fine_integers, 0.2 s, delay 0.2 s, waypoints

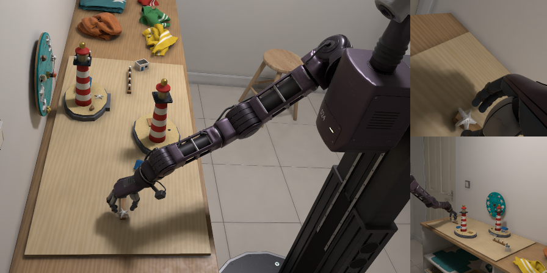R 622 -21 46, -1 0 -100, 100 0 -1, 34, tips 13 16 104, 20 63 105, 5 63 105, -8 34 56, -18 33 50. Base. Camera 669 784 1032, -22 -74 -64, -98 14 17
62167,-2074,4587,-22138,-22231,122,3375,1294,1650,10439,1976,6271,10513,517,6300,10524,-827,3381,5551,-1829,3315,5035,0,0,0

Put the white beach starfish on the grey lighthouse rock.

62164,-1783,3318,-22100,-22394,87,3387,1305,1618,10443,2049,6288,10494,518,6305,10580,-839,3362,5555,-1774,3322,5030,2,25,4
